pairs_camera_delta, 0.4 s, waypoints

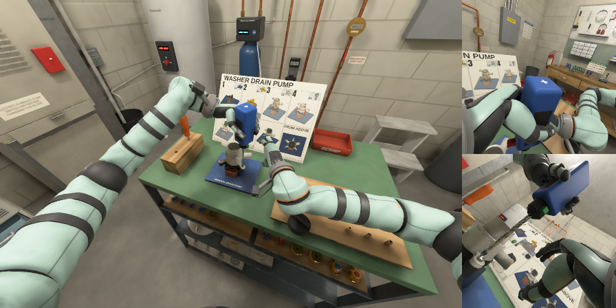R 111 -5 538, -6 -2 100, -8 -100 -3, 60, tips 12 3 105, 20 75 106, 6 75 105. L 52 -57 423, 51 84 -18, -81 41 -42, 28, tips 13 -15 104, 20 -53 105, 6 -58 105. Base. Head 10 32. Camera 478, -3 -73 -68

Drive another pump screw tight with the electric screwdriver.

R: position x=+0 y=+0 z=+1 rotation rx=-0.3 ry=+0.2 rz=-0.2 grip=-1 thumb thumb_x=+0 thumb_y=+0 thumb_z=+0 index index_x=+0 index_y=+0 index_z=+0 middle middle_x=+0 middle_y=-1 middle_z=+0 | L: position x=+0 y=+3 z=+4 rotation rx=+0.0 ry=-0.2 rz=+0.2 grip=-15 thumb thumb_x=-3 thumb_y=-25 thumb_z=-7 index index_x=-2 index_y=+11 index_z=-4 middle middle_x=-2 middle_y=+16 middle_z=-6 | base forward=+0 left=+0 turn_left=+0.0 | head pan=+0.1 tilt=-0.2
